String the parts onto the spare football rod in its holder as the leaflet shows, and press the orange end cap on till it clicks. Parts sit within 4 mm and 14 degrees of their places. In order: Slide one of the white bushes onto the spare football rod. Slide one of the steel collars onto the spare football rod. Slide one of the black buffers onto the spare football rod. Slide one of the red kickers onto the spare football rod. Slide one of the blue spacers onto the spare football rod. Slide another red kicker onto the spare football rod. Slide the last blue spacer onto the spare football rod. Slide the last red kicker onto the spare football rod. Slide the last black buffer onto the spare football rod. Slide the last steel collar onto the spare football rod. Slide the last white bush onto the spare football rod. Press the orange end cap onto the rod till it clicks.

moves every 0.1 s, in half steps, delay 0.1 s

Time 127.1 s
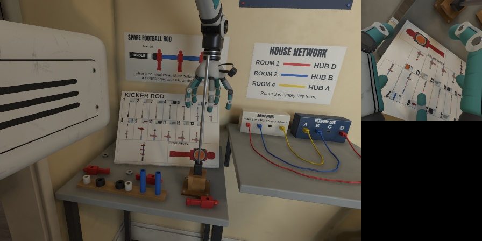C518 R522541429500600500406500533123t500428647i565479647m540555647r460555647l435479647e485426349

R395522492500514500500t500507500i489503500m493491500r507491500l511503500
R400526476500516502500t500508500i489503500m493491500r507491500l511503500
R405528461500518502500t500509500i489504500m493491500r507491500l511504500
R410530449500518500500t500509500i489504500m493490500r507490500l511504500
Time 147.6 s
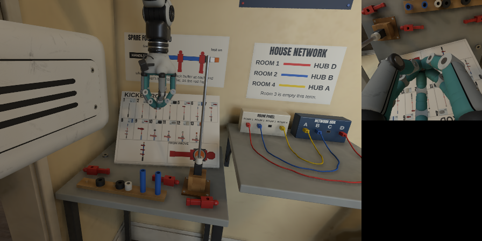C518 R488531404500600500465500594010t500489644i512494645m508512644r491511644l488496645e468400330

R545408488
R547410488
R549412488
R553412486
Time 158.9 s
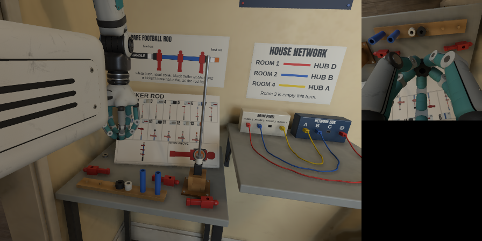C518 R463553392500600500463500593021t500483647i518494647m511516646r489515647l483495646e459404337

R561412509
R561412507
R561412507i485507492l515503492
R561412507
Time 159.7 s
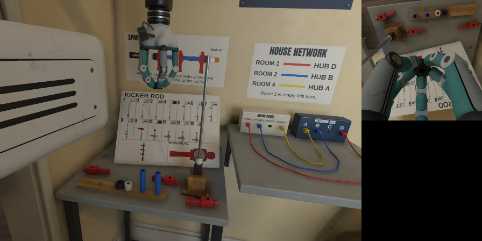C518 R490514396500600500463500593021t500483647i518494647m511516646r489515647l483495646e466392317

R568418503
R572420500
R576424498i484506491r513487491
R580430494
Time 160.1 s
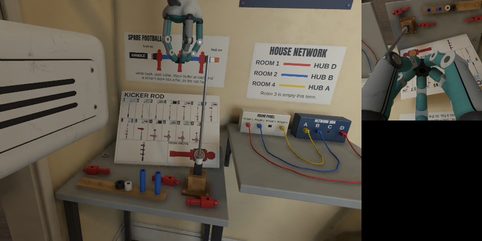C518 R506497397500600500463500593021t500483647i518494647m511516646r489515647l483495646e469390312

R578440492
R563458489
R545478488
R523490492
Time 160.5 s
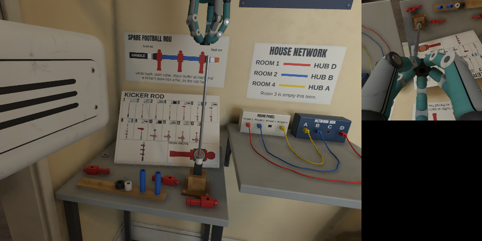C518 R520487395500600500463500593021t500483647i518494647m512516646r489515647l483495646e473390311

hold
hold
R500500498
hold
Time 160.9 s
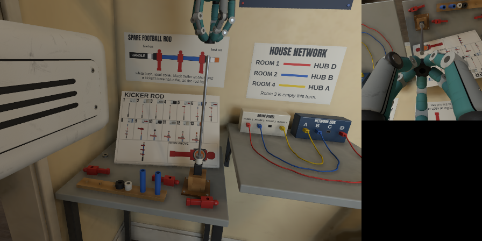C518 R521487395500600500463500593021t500483647i518494647m512516646r489515647l483495646e473390311

hold
R499510492
R499522486
R499528486500500502500
R499528490
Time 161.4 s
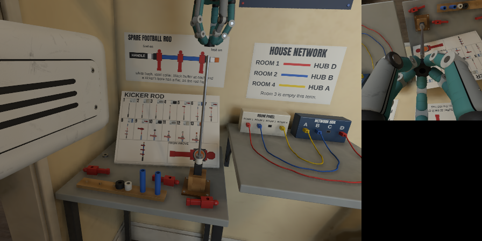C518 R521490393500600500463500593021t500483647i518494647m512516646r489515647l483495646e474390311

R500522494
R500514498
R500510498
R500508498
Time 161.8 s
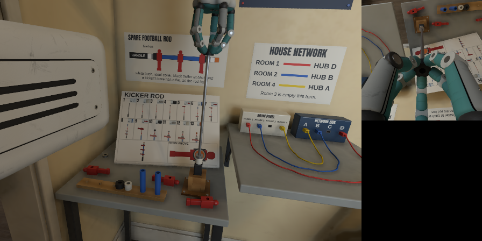C518 R521495393499600500463500593021t500483647i518494647m512516646r489515647l483495646e474391312

hold
hold
hold
R500512496
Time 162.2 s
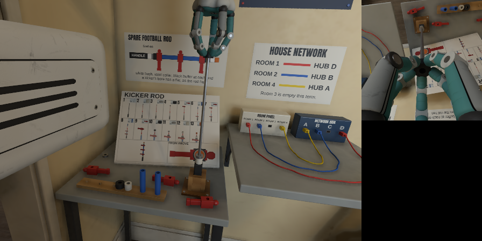C518 R521496393499600500463500593021t500483647i518494647m512516646r489515647l483495646e474391312

R502528496
R502544498
R500554498
R500556498
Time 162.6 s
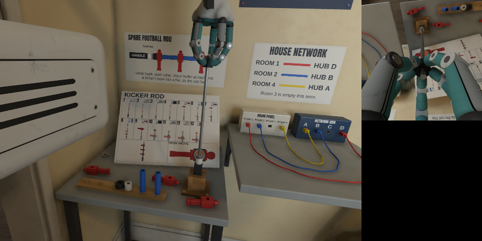C518 R521505393499600500463500593021t500483647i518494647m512516646r489515647l483495646e476393316

R500554498i484507490l515502492
R500542496
R500530496
R500514498
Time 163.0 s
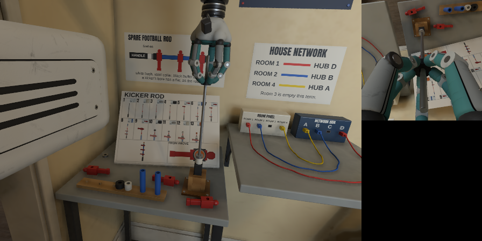C518 R521515393499600500463500593021t500483647i518494647m512516646r489515647l483494646e479396319

R500504498
hold
hold
R500496498t500509496i488506494m492490494r510490493l511502494
R500494498t500503499i496502498m497497498r504497498l504501498
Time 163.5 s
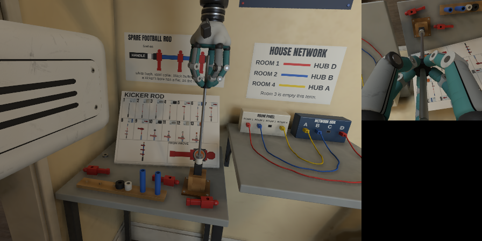C518 R521516393499600500463500593021t500483647i518494647m511516646r489515647l483494646e479396320

R500492498t500499500i501500500m501500500r500501500l499500500
R502490498
R502474498t500499500m500500499r500501500
R500454498i500500499m500501499r500500499l499499499
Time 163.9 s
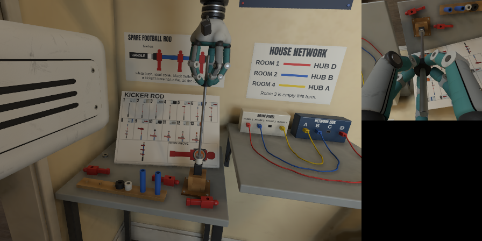C518 R521513393500600500463500593025t500481647i520494647m513517647r488517648l481494647e478395319

R500428496t500497499i502499499m501502499r498502499l497499499
R500408496t500492499i506498499m504506500r496506499l493497500
R500408496t500492499i508497500m504506500r495507499
R501424492i505498500m503504500r497504499
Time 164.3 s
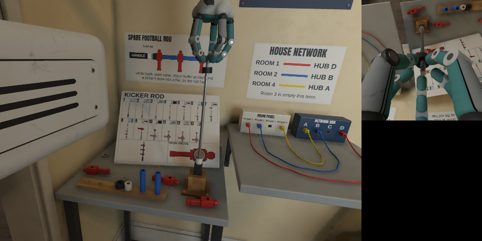C518 R521495392500600500463500593036t500475646i524492646m515521646r485521647l476492646e474391312

R504454472t500498500i501499500m501501500r499501500l498499500
R504484448i499500500
R507524435500502500500m499499500
R511558435502506498500
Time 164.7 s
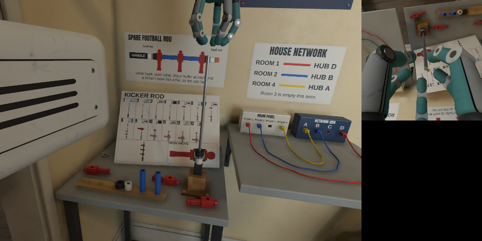C518 R522492383500600500464500593039t500473646i526491646m516523646r484522647l474492646e471388305

R512580447502510498500
R513592461502512498500
R512598471504516498500
R510598477506518498500
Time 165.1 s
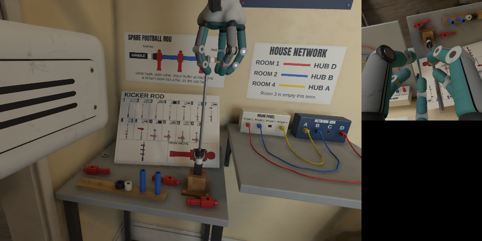C518 R524512374501600502473498596038t500473646i526491646m516522646r484522647l474491646e475389306

R509600481508522495500
R505600486508524495500
R503600490508522495500
R504602494506516498500
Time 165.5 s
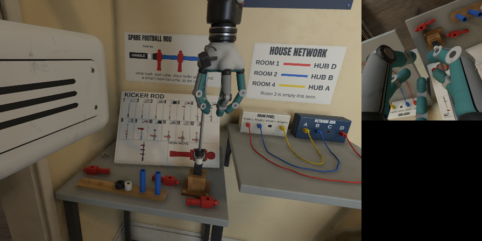C518 R526538371505600507491493599038t500473646i526491646m516522646r484522647l474491646e483395315

R502602496504512498500
R502602496504508498500
R500600496504506498500
R500600496
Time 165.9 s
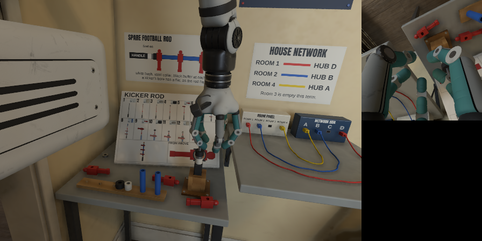C518 R527558371506599509497491600038t500473646i526491646m516522646r484522647l474491646e492407327

R500600498502502500500
R500594498
R500572496
R500546496
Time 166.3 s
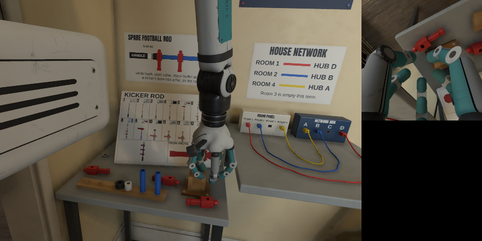C518 R527579371506599509498491600038t500473646i526491646m516522646r484522647l474491646e500421336

R500522498
hold
hold
hold
hold
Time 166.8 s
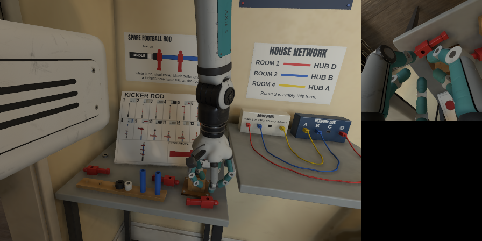C518 R527582371506599509498491600038t500473646i526491646m516522646r484522647l474491646e501424337

Rt500498500i502500500m502502500r499502500l498499500
Rt500494500i506498500m504505500r497505500l494498500
Rt500491500i509497500m506507500r495507500l491497500
Rt500492500m505507500r495506500
hold
Rr498502500
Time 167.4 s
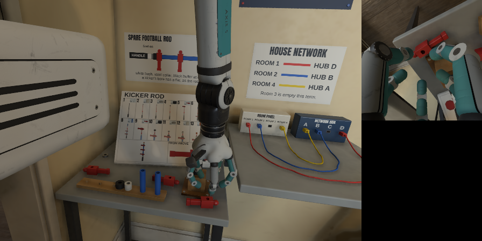C518 R527582371506599509498491600055t500464646i534489646m521529646r479528647l466489646e501424337

R500502498
R498516498
R498534498500500502500
R498550498
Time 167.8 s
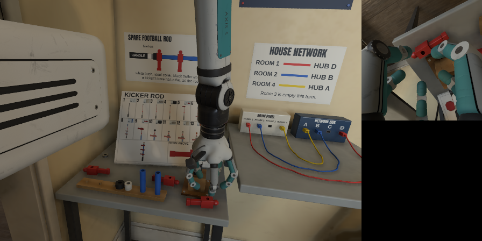C518 R526584371506599509498491600058t500463646i535488646m522530646r478530647l465488646e503427339

R500556498
R500548498
R500536498
R498526498
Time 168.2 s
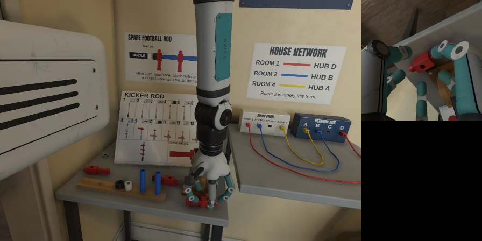C518 R526596371505599509498491600058t500463646i535488646m522530646r478530647l465488646e506437343

R500520498
R500510498
R500502498
hold
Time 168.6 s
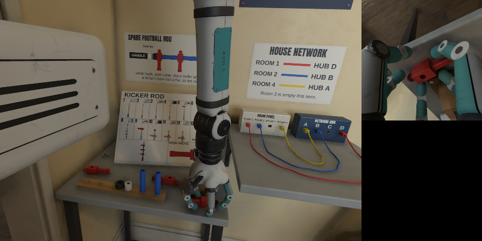C518 R526600371505599509498491600058t500463646i535488646m522530646r478530647l465488646e506439343

hold
Rt500503500i497501500m498498500r502497500l503501500
R502498500t500504500i496502500m498497500r503496500l504502500
Rt500504500r503496500
R504500500t500504500i496502500m498497500r503496500l504502500
Rt500504500i496501500m498497500r503496500l504501500
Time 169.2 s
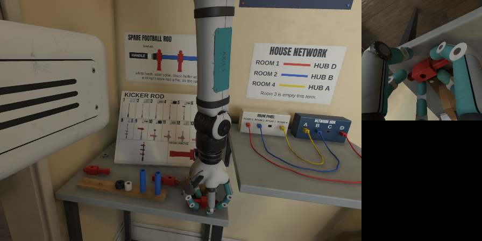C518 R527600371505599509498491600051t500467646i531490646m520528646r481526647l468490646e506439343

R502498500t500504500i496501500m498497500r503496500l504501500
Rt500504500i496501500m498497500r503496500l504501500
Rt500504500i496501500m498497500r503496500l504501500
Rt500504500i496501500m498497500r502498499l504502500
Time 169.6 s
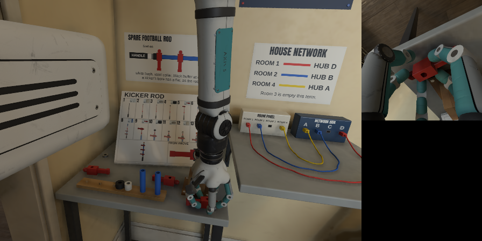C518 R527600371505599509498491600042t500472646i527491647m518525646r484523647l472491647e507439343

Rt500504500i501500500m498497500r500500499l505502500
Rt500504500i501500500m498497500l505502500
Rt500504500m497496500l505502499
Rt500504500m500501500l506502499
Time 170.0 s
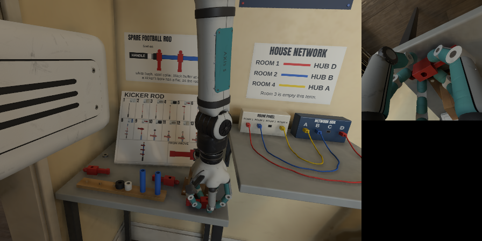C518 R527600371505599509498491600037t500476646i528491647m516522647r484523647l476492647e507439343

Rt500504500m501501500l506502499
Rt500504500
Rt500504500l505503500
Rt500504500l500501499
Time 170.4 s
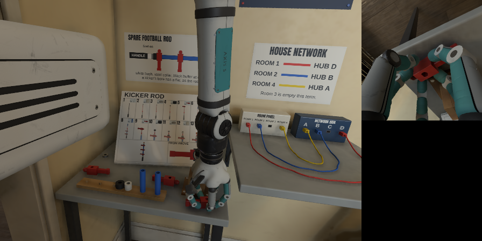C518 R527600371505599509498491600034t500481646i529491647m517523647r484523647l480493647e507439343

R500496498t500504500l500501499
R500480498t500504500
R498458498t500505500
R492434499t500505500
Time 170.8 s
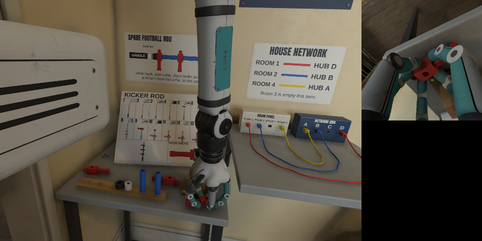C518 R527597371506599509498491600031t500486646i529491647m517523647r484523647l480493647e505435342

R488414499t500505500
R486404499500502500500t500505500
R486400499500504500500t500504497i492502497m496494497r504494497l506502497
R488398499500504500500t500508494i485505494m491488494r508488494l513504494
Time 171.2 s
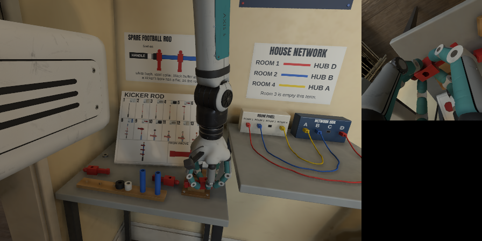C518 R525578371506599510499490600029t500490648i529491647m517523647r483524647l480494646e498418335

R490398499500504500500t500512491i480506490m488483490r512483490l518506490
R490400497500504500500i482507491m489485491r511484491l516506491
R492400497500504502500m490486492
R492398499500504502500t500510494l514506492
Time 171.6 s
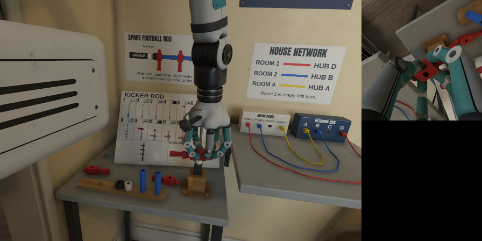C518 R522555371507599510502490599025t500491645i526491646m515521646r485522646l483494645e488402323

R492398501498504500500
R490400505498504500500i483508492
R491400507498506500500
R493400511498506500500
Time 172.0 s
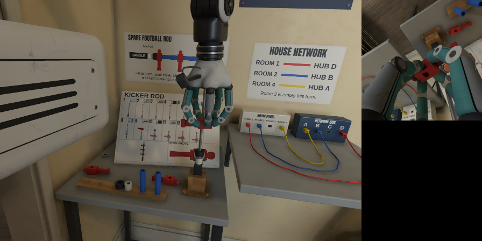C518 R520533372507599509505490599025t500491645i526491646m515521646r485522646l483494645e477391311

R495400512500504500500
R495400516500504502500
R496400520500506502500i483509491m490485492
R498402530500506500500
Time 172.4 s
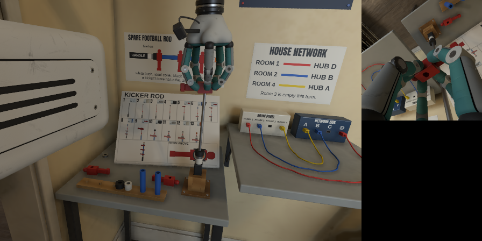C518 R519510375507599509509491599025t500491645i526491646m515521646r485522646l483494645e469386301

R501408538500506500500
R506416548500506502500
R508426552500504502500r510484491l513507492
R510446545
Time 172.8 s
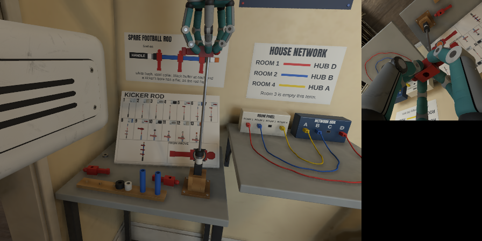C518 R519490385507599509514490599025t500491645i526491646m515521646r485522646l483494645e468386301

R507466532
R503484516i484510491
hold
hold
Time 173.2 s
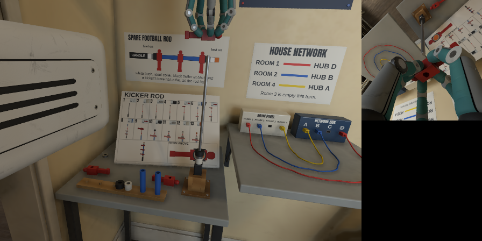C518 R520484391507599508514491599025t500491645i526491646m515522646r485522646l483494645e469387303

hold
R504510496496510504500
R506524496492520507500
R506534498492516505500
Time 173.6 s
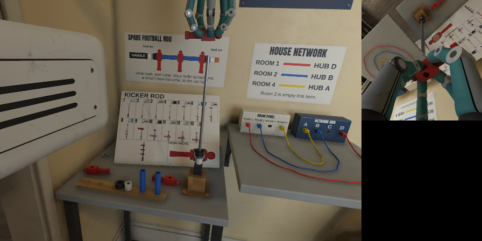C518 R521486391505600506519493598025t500491645i527492646m515522646r485522646l483494645e470388305

R504538498496508502500
R500528496
R500518496t500509494i484510491m491484491l513508492
R500512496
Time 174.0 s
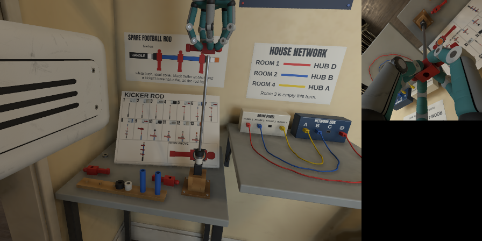C518 R521493391504600503525496597025t500491645i527492646m515522646r485522646l483494645e472389308

R500510498
R500504498
hold
hold
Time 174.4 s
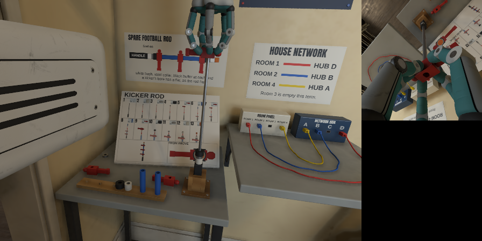C518 R521495391504600503525496597025t500491645i527492646m515522646r485522646l482495645e472389309

R500512498
R500530498
R502546498
R502554498
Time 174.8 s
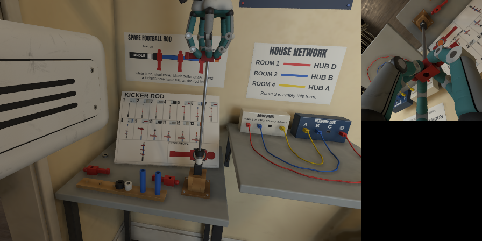C518 R521500391504600503525496597025t500491645i527492646m515521646r485522646l482495645e474391311

R500558496t500508495i484511491
R500556496
R500546496
R500532498
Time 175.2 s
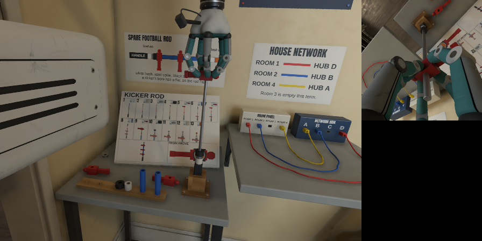C518 R521513391504600503525496597025t500491645i527492646m515522646r485522646l482495645e477393316

R500516498
hold
hold
hold
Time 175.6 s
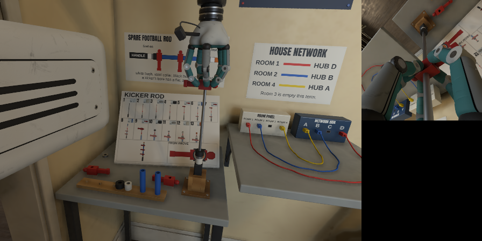C518 R521516391504600503525496597025t500491645i527492646m515522646r485522646l482495645e477394317

R500496498t500504498i492506496m495491496r505491496l506504497
R500494498t500499500i499500500m500499500r500499500l501500500
R500492498i501500500m500501500r500501500l499500500
R502488498m500501500r500501500
R502472498t500500499i501500499m500500499r500501499l499500499
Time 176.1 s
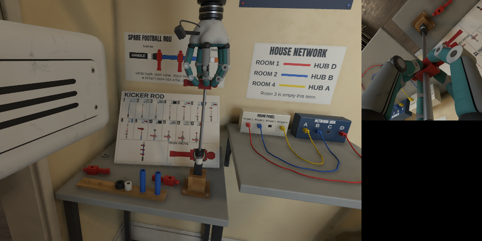C518 R521515391504600503525496597029t500490645i528491647m516523647r484524646l481494646e477394317

R500452496t500499500m501500500r499500500
R500424496t500494500i504499500m503503500r497503500l495499500
R500406498t500486501i508498500m506507500r494507500l491497501
R500412498t500480501i510497500m507509500r493509500l488496501
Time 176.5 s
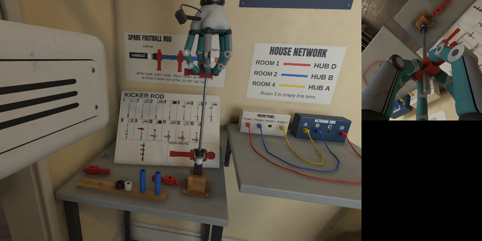C518 R521502391504600504525496597034t500487645i530490646m518525647r482525646l479493645e473390310

R494430494m505506500l491497501
R469460484i503499500m502503500r497503500l496498500
R440490475m500499500r500500501l499499500
R423520470t500498500i498500500m499498500r501498500
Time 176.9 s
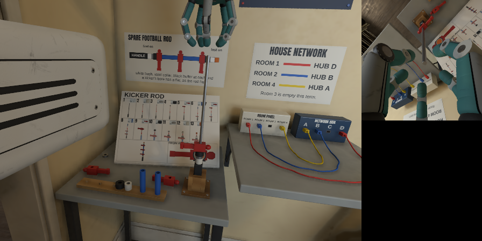C518 R516490389504600503525496597058t500469646i538488646m523532647r476533646l469490646e468386303

R419544470498502502500i497501500m498498500
R430570477498506504500i497501500m498498500r502497500
R445588484500508502500i497501500m498498500
R457598491500508502500i497501500m498498500r502497500
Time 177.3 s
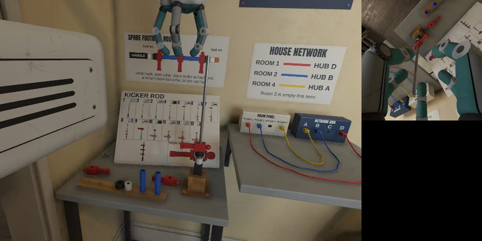C518 R498505383503600502529497596055t500467646i535489646m521529646r478530647l470490646e464386303

R465600495498510504500i497501500m498497500r502497500
R470602496498510504500i497501500r502497500
R472602496500508502500
R470602496500508502500
